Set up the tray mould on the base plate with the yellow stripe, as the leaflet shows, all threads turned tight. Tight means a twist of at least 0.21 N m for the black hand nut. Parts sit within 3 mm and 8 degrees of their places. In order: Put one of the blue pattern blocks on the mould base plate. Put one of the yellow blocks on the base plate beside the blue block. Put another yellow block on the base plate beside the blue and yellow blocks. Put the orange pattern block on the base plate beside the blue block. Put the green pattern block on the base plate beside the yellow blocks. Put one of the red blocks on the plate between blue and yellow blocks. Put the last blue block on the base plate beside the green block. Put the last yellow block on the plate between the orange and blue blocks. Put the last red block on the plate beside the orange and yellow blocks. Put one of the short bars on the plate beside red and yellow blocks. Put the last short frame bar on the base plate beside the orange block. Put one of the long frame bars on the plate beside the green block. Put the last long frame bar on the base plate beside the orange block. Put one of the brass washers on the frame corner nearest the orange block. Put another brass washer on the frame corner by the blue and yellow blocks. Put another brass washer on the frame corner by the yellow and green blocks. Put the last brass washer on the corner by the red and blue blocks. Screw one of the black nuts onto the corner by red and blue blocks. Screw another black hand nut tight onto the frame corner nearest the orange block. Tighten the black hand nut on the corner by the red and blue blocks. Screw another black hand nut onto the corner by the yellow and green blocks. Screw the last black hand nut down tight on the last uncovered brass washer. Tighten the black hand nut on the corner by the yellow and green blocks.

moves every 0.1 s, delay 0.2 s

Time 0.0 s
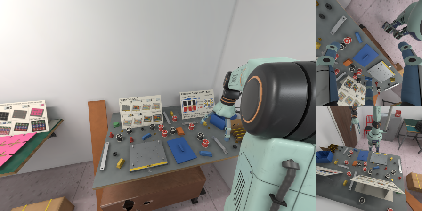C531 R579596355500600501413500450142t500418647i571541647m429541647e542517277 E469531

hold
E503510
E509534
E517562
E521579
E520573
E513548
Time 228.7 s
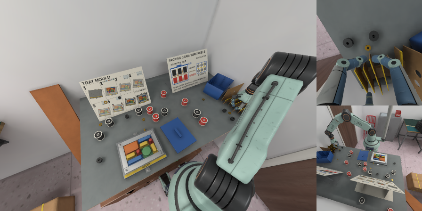C553 R644654366500600500538500592080t500484647i513508647m403556627e591546314 E475552

Rt500449497i547527497m519489513
Rt500469496m516491510
Rt500481495i518510495
Rt500491497i508504497m505497503
Rt500493497
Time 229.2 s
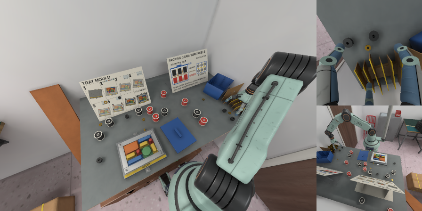C553 R644654366500600500538500592142t500425650i565538648m425543645e590546314 E475552

R500498500500501500500t500504499i496498500m506496501
R499491499500507500500t500512500i490494500m511494501
R497484499500516499500t500512500i490495500m510494500
R494486498499528499500t500509499i492495499m509495499
R492496497499536500500t500506499i491495499m509495499
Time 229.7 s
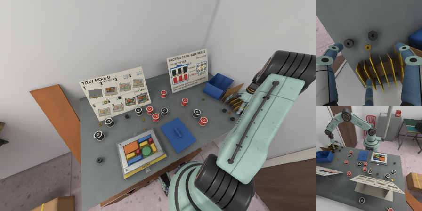C553 R643652366500600500545500589129t500427647i563536647m437536647e590545314 E475552

R493520498500534500500t500505500i491495500m509495500
R495539499500527500500t500505500i490494500m510494500
R497539499500516500500t500507500i490494500m510494500
R499528500500507500500t500508500i490494500m510494500
R499514500t500508500i490494498m510494498
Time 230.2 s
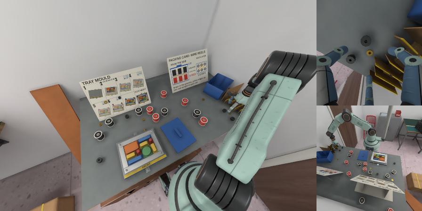C553 R640660365500600499586500551101t500438647i549528647m451528647e589546315 E475552

Rt500508500i490494494m510494494
Rt500508500i490494490m510494490
Rt500508500i489494488m511494488
Rt500512494i490494492m510494492
Rt500512491i491495496m509495496
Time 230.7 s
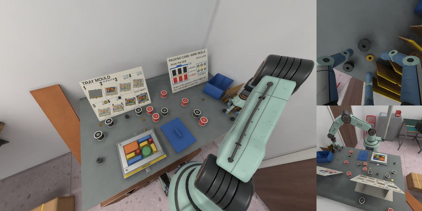C553 R640665365500600500587500549066t500451647i532518639m468518639e591549317 E475552

Rt500512489i498499499m503499499
Rt500512492i497498500m503498500
Rt500509495i498499500m502499500
Rt500507498
Rt500495503i497498499m503498499
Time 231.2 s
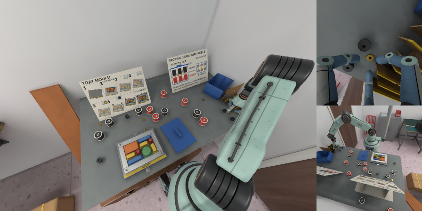C553 R640665365500600500587500549039t500471634i523513633m477513633e590549317 E475552

Rt500497501i493496497m507496497
Rt500503499i501500500m499500500
Ri502501501m498501501
hold
Rt500501499
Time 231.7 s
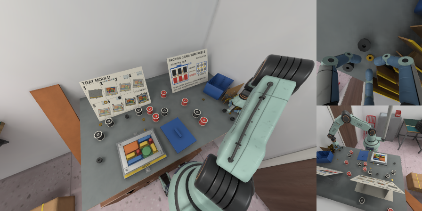C553 R640665365500600500587500549031t500473634i519511632m481511632e590549317 E475552

hold
R502503500
R504508499501500500500
R504513499
R503518500
R501518500
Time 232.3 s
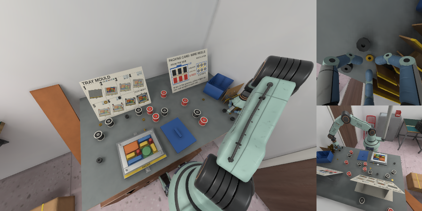C553 R641667365500600500587500549032t500475632i521512633m479512633e591550317 E475552

R500515500
R500509500
R500504500
hold
Ri501501500
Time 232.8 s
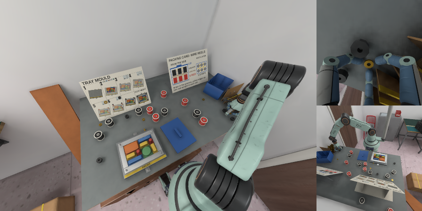C553 R641675365500600501587500549032t500475632i521511632m479512632e593555319 E475552

Rm499501500
hold
Ri501501501m499501501
Rt500500501
Ri501501501
Rt500505501i496498501m504498501
Rt500505500
R500501500m504498500
Rt500503500i496497500m504497500
Rt500503500i496497500m504498500
Rt500503500i496498500m504498500
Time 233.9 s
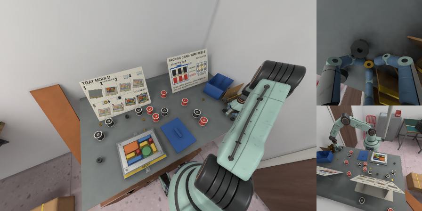C553 R641674365500600501587499549024t500480633i518510633m482510633e593555319 E475552

Rt500504500i496498500m504498500
Rt500500499i499500499m501499499
Rt500501498i496498497m504498497
Rt500502498
hold
hold
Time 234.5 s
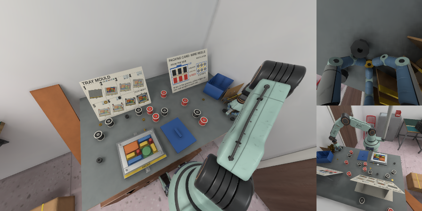C553 R641675365500600501587500549017t500483632i514508632m486508632e593555319 E475552

R500490500m504498498
R497480499500499500500
R487472496500492500500
R475469492500484500500
R461473488500478500500
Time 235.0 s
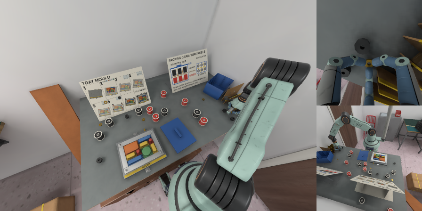C553 R640669364500600501586500551016t500483632i514508632m486508632e592552318 E475552

R451479485499474500500
R447484483499474500500
R445487482499476501500
R444489482499478501500
R443491482499479501500
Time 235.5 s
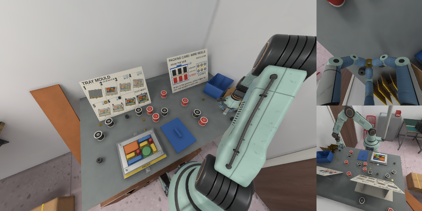C553 R616657357501600501557499582016t500483632i514508632m486508632e577534311 E475552

R444493482499479501500
R444493483500480501500
R444494483500480501500
R444495482499480501500
R444496482499481501500
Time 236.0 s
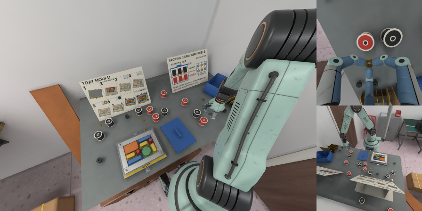C553 R585652348501600501521499598016t500483632i514508632m486508632e559522303 E475552

R445496482499482501500
R445496482499481501500
R443497483500481501500
R443498483500481501500
R443498483500481501500
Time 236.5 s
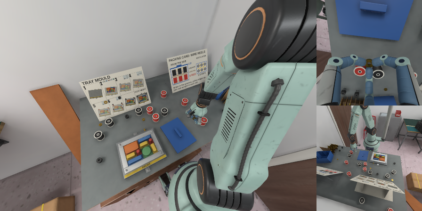C553 R555650338501600500485500599016t500483632i514508632m486508632e545515293 E475552

R445498483499482501500
R444499482499482501500
R444500482499482501500
R443500483499481501500
R444500484500481501500
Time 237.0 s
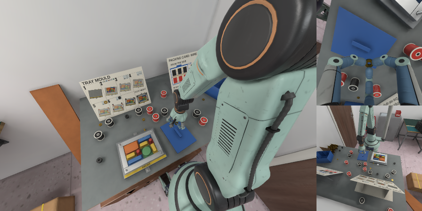C553 R524649329501600500451501587016t500483632i514508632m486508632e534512286 E475552

R443501483500481502500
R444502483499481502500
R443503483499480501500
R442503483499480501500
R444504483499480501500i497497498
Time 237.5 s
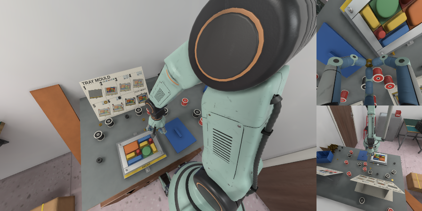C553 R493650319501600500423501564016t500483632i514508632m486508632e524513284 E475552

R442505483499479501500
R442506483499478501500
R442507483499476501500
R444508483499475501500
R449511484499475502500
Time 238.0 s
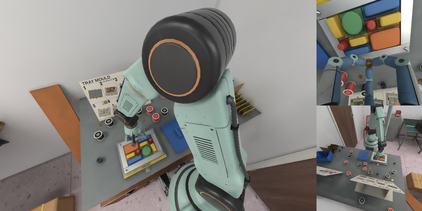C553 R462652310502600500404502529016t500483632i514507632m487508632e508519285 E475552

R456513487499475502500
R468514491500479501500
R481514495500486501500
R491509497500493501500
hold
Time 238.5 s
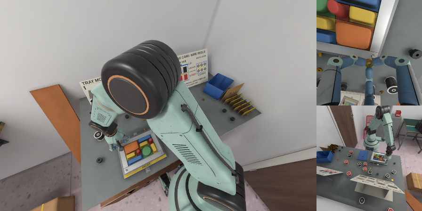C553 R440659303501600500401501486016t500483632i514507632m487508632e492528284 E475552

hold
hold
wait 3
R500500499
R501501497500499500500
R501502497
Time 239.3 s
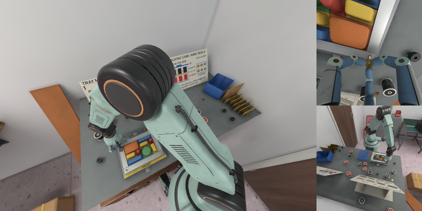C553 R438660303500600500402500482016t500483632i514507632m487508632e490530284 E475552

R500502498
R500503499
R500503500
R500504500
R500505500
